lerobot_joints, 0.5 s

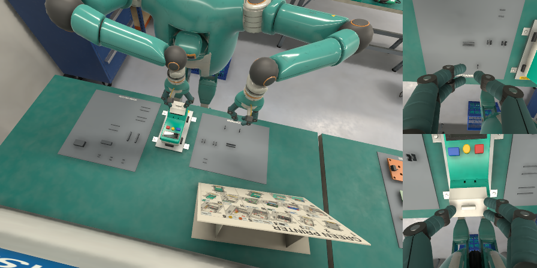R joints 119 38 -91 113 -80 72 6, 362 13 109, -2 0 -100, 1 -100 0, 45, tips 0 -31 145, 12 31 147, -12 30 147. L joints 105 86 -79 122 -77 84 -31, 411 262 168, 0 0 -100, 0 -100 0, 12, tips 0 15 146, 12 -14 147, -12 -14 147. Torso joints 441. Base. Camera 815 156 761, -46 -3 -89, -21 98 8
{"right_j1.pos": 119.0, "right_j2.pos": 38.3, "right_j3.pos": -91.2, "right_j4.pos": 113.0, "right_j5.pos": -79.6, "right_j6.pos": 72.0, "right_j7.pos": 6.4, "right_grip.pos": 36, "right_thumb_x.pos": 0.0, "right_thumb_y.pos": -31.5, "right_thumb_z.pos": 145.3, "right_index_x.pos": 11.5, "right_index_y.pos": 30.6, "right_index_z.pos": 146.6, "right_middle_x.pos": -11.5, "right_middle_y.pos": 30.3, "right_middle_z.pos": 146.9, "left_j1.pos": 105.4, "left_j2.pos": 86.2, "left_j3.pos": -79.2, "left_j4.pos": 121.7, "left_j5.pos": -76.9, "left_j6.pos": 83.9, "left_j7.pos": -31.4, "left_grip.pos": 9, "left_thumb_x.pos": 0.0, "left_thumb_y.pos": 14.9, "left_thumb_z.pos": 145.5, "left_index_x.pos": 11.5, "left_index_y.pos": -14.1, "left_index_z.pos": 146.7, "left_middle_x.pos": -11.5, "left_middle_y.pos": -14.0, "left_middle_z.pos": 146.6, "t1.pos": 441.1, "forward.pos": 0.0, "left.pos": 0.0, "turn_left.pos": 0.0}

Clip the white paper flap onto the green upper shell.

{"right_j1.pos": 118.7, "right_j2.pos": 37.7, "right_j3.pos": -91.9, "right_j4.pos": 113.2, "right_j5.pos": -80.8, "right_j6.pos": 71.9, "right_j7.pos": 7.1, "right_grip.pos": 24, "right_thumb_x.pos": 0.0, "right_thumb_y.pos": -24.7, "right_thumb_z.pos": 143.7, "right_index_x.pos": 11.5, "right_index_y.pos": 25.5, "right_index_z.pos": 145.8, "right_middle_x.pos": -11.5, "right_middle_y.pos": 24.2, "right_middle_z.pos": 146.0, "left_j1.pos": 105.4, "left_j2.pos": 86.2, "left_j3.pos": -79.2, "left_j4.pos": 121.7, "left_j5.pos": -76.9, "left_j6.pos": 83.9, "left_j7.pos": -31.4, "left_grip.pos": 10, "left_thumb_x.pos": 0.0, "left_thumb_y.pos": 14.8, "left_thumb_z.pos": 145.4, "left_index_x.pos": 11.5, "left_index_y.pos": -14.4, "left_index_z.pos": 147.0, "left_middle_x.pos": -11.5, "left_middle_y.pos": -13.5, "left_middle_z.pos": 146.7, "t1.pos": 441.1, "forward.pos": -0.1, "left.pos": -0.1, "turn_left.pos": 0.0}
